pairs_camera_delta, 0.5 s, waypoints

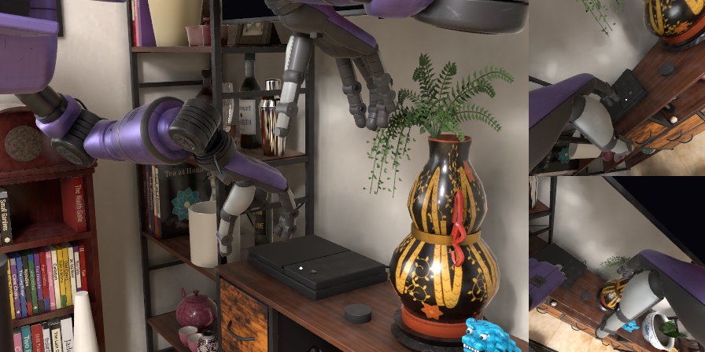R 119 -105 1180, 1 98 21, 84 -12 53, 168, tips 26 -18 216, 37 182 218, 7 183 219, -22 184 213, -49 181 180. L -21 144 1433, -7 89 46, -84 19 -51, 129, tips 27 -4 218, 41 -159 219, 11 -160 219, -18 -71 116, -37 -68 105. Camera 594, -1 -98 -21

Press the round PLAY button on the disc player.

R: position x=+1 y=+0 z=+0 rotation rx=+0.0 ry=+0.1 rz=-0.1 | L: position x=-20 y=-6 z=-6 rotation rx=-0.1 ry=-0.3 rz=+1.6 grip=-1 index index_x=+0 index_y=+0 index_z=+0 middle middle_x=+0 middle_y=+1 middle_z=+0 ring ring_x=+0 ring_y=+0 ring_z=+0 little little_x=+1 little_y=+0 little_z=+0
